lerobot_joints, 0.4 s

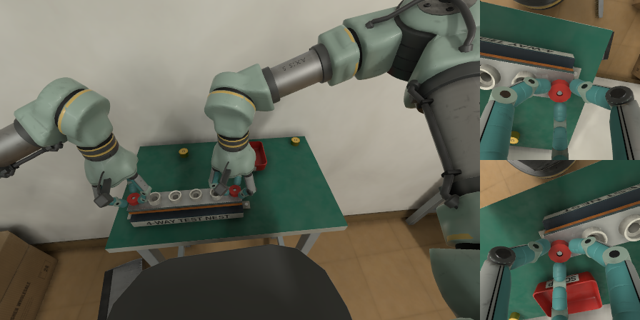R joints 113 18 -112 114 -98 81 -152, 409 -40 85, 0 0 -100, 78 63 0, 28, tips 0 -22 147, 19 10 146, -19 10 146. L joints 76 44 -65 121 -144 139 150, 419 204 85, 0 0 -100, -62 78 0, 28, tips 0 22 146, 19 -11 147, -19 -11 146. Torso joints 245. Base. Camera 106 -10 502, 68 -10 -72, -14 -99 0
{"right_j1.pos": 113.0, "right_j2.pos": 17.8, "right_j3.pos": -112.3, "right_j4.pos": 114.4, "right_j5.pos": -98.2, "right_j6.pos": 80.7, "right_j7.pos": -152.4, "right_grip.pos": 20, "right_thumb_x.pos": 0.0, "right_thumb_y.pos": -22.4, "right_thumb_z.pos": 147.1, "right_index_x.pos": 19.4, "right_index_y.pos": 10.0, "right_index_z.pos": 146.4, "right_middle_x.pos": -19.2, "right_middle_y.pos": 10.5, "right_middle_z.pos": 146.4, "left_j1.pos": 76.3, "left_j2.pos": 43.8, "left_j3.pos": -64.8, "left_j4.pos": 121.4, "left_j5.pos": -144.3, "left_j6.pos": 139.2, "left_j7.pos": 150.2, "left_grip.pos": 20, "left_thumb_x.pos": 0.0, "left_thumb_y.pos": 22.3, "left_thumb_z.pos": 146.3, "left_index_x.pos": 19.4, "left_index_y.pos": -10.7, "left_index_z.pos": 146.5, "left_middle_x.pos": -19.1, "left_middle_y.pos": -10.9, "left_middle_z.pos": 146.3, "t1.pos": 245.5, "forward.pos": 0.0, "left.pos": 0.0, "turn_left.pos": 0.0}

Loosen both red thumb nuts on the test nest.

{"right_j1.pos": 112.0, "right_j2.pos": 18.2, "right_j3.pos": -110.7, "right_j4.pos": 114.4, "right_j5.pos": -99.7, "right_j6.pos": 82.9, "right_j7.pos": -118.0, "right_grip.pos": 26, "right_thumb_x.pos": 0.0, "right_thumb_y.pos": -26.4, "right_thumb_z.pos": 147.0, "right_index_x.pos": 22.4, "right_index_y.pos": 13.0, "right_index_z.pos": 146.4, "right_middle_x.pos": -22.2, "right_middle_y.pos": 13.5, "right_middle_z.pos": 146.4, "left_j1.pos": 81.0, "left_j2.pos": 45.1, "left_j3.pos": -70.8, "left_j4.pos": 121.1, "left_j5.pos": -137.1, "left_j6.pos": 131.3, "left_j7.pos": 120.6, "left_grip.pos": 25, "left_thumb_x.pos": 0.0, "left_thumb_y.pos": 25.9, "left_thumb_z.pos": 146.8, "left_index_x.pos": 22.1, "left_index_y.pos": -12.3, "left_index_z.pos": 145.8, "left_middle_x.pos": -22.1, "left_middle_y.pos": -12.9, "left_middle_z.pos": 146.3, "t1.pos": 245.5, "forward.pos": 0.0, "left.pos": 0.0, "turn_left.pos": 0.0}
